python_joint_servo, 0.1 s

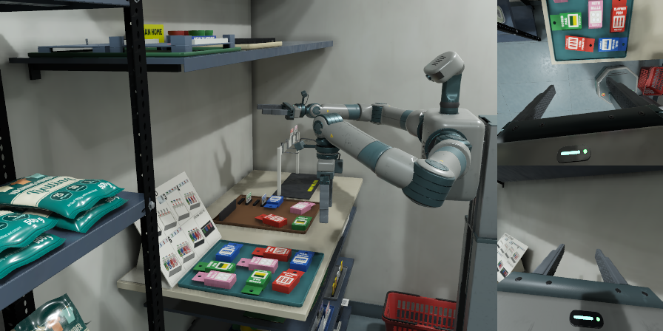R joints 86 66 -81 94 -82 0 -15, 818 -369 441, 88 47 8, 46 -88 10, 77. L joints 100 79 -81 120 102 -106 43, 444 459 268, 0 0 -100, 0 -100 0, 128. Torso joints 749. Base. Camera 333 1854 788, 23 -94 -26, -97 -24 -2
right.servo_j([1.495, 1.149, -1.417, 1.638, -1.431, -0.001, -0.267])
right.gripper.move(0.077)
left.servo_j([1.753, 1.378, -1.410, 2.091, 1.775, -1.845, 0.746])
left.gripper.move(0.128)
torso.move(0.749)
base.move(0.000, 0.000, 0.000)

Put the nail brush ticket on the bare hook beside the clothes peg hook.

right.servo_j([1.582, 1.125, -1.603, 1.700, -1.101, -0.278, -0.546])
left.servo_j([1.767, 1.377, -1.420, 2.090, 1.779, -1.847, 0.747])
torso.move(0.747)
